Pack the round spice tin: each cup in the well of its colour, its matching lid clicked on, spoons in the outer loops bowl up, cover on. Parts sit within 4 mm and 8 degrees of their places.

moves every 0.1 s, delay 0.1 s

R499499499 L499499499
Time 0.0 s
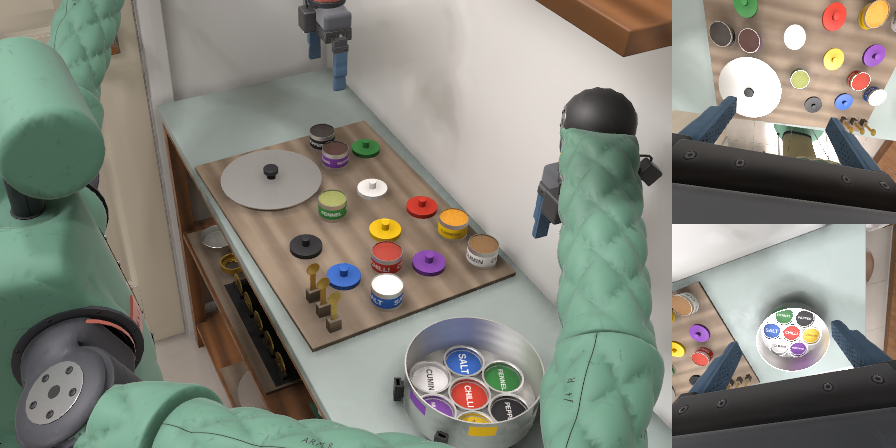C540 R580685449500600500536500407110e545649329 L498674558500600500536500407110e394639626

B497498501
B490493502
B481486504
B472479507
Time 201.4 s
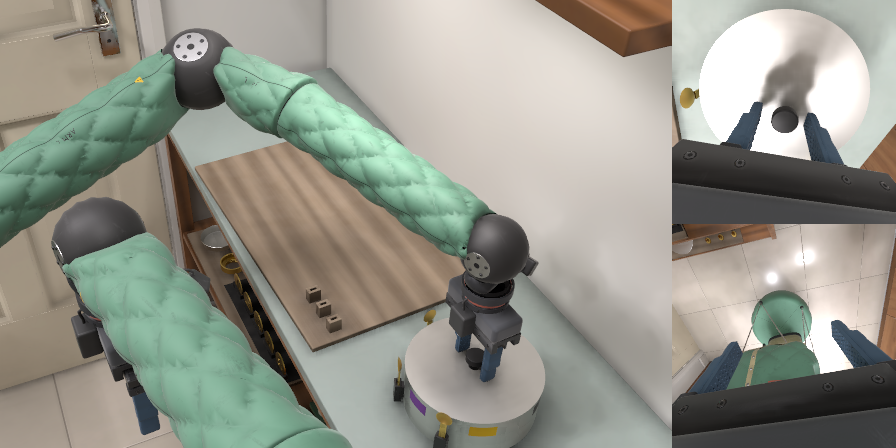C540 R445683392500600500545500411110e508624285 L553725439500600500546500411052e450644509

L498475500
L497462499
L493453499e496486496
L483451496e491480498
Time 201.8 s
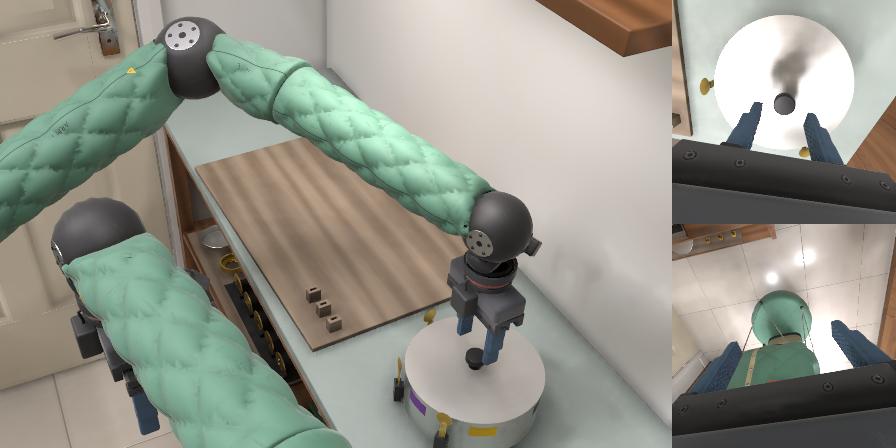C540 R445683392500600500545500411110e508624285 L552713438500600500546500411052e448640508

L474455492e488480501
L466462490e486482505
L464471490500500501540e486485506
L471480492500500501540e490490504
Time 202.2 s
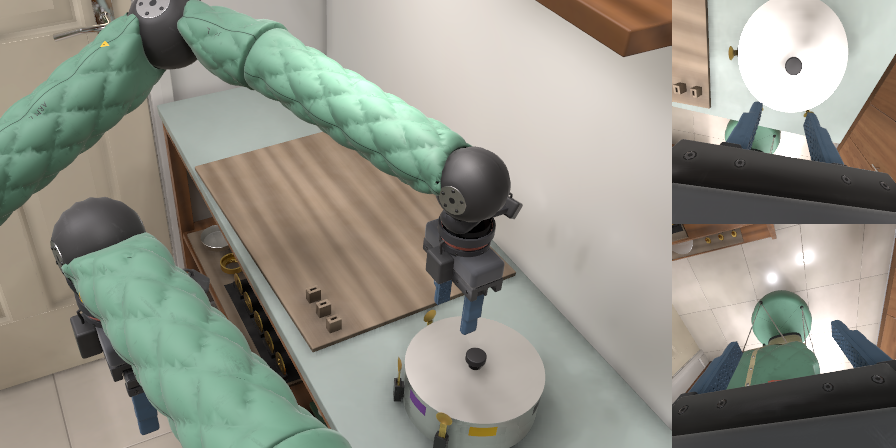C540 R445683392500600500545500411110e508624285 L541696435501600500546500411052e440628510

L480486494500500500540
L490493497500500500537
L496498500
hold
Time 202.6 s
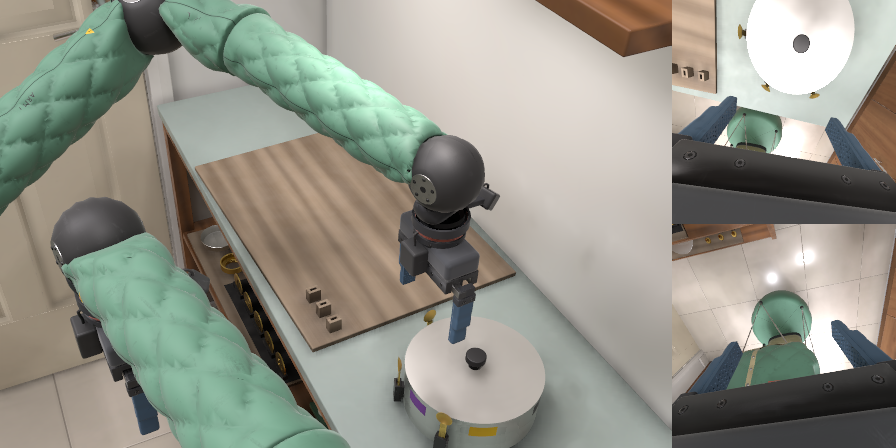C540 R445683392500600500545500411110e508625285 L534691432500600501545500411110e436624512

hold
hold
hold
L499498500
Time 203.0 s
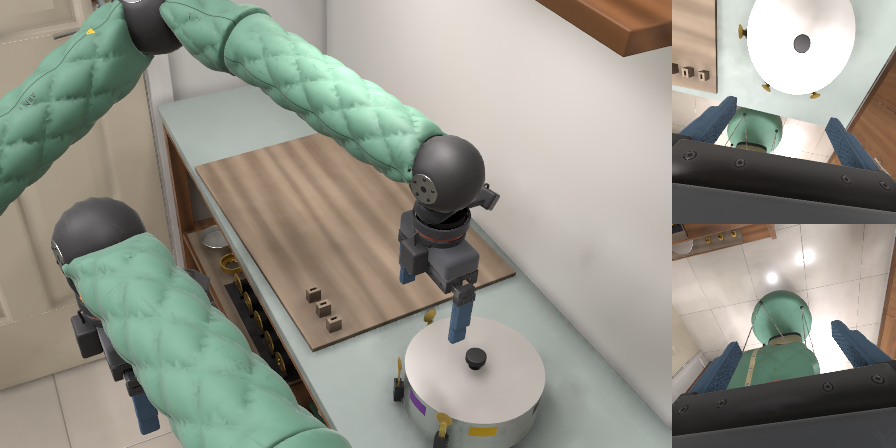C540 R445683392500600500545500411110e508624285 L534692433500600501545500411110e435624512

hold
hold
hold
hold
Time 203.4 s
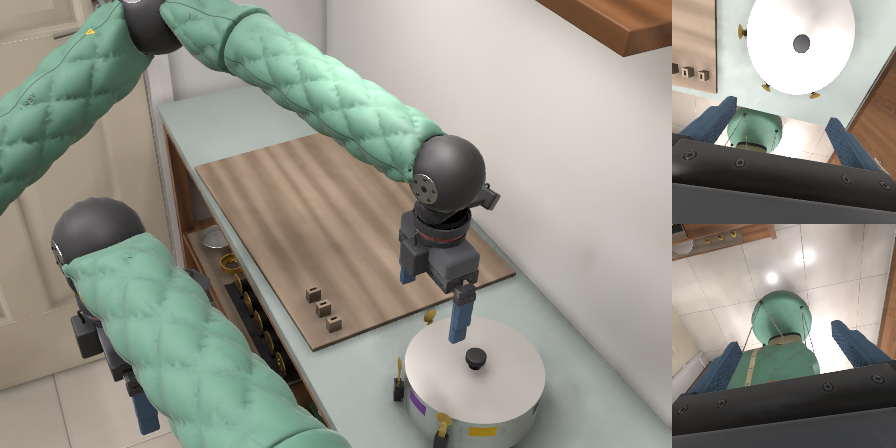C540 R445683392500600500545500411110e508624285 L534691433500600501545500411110e436624512

done
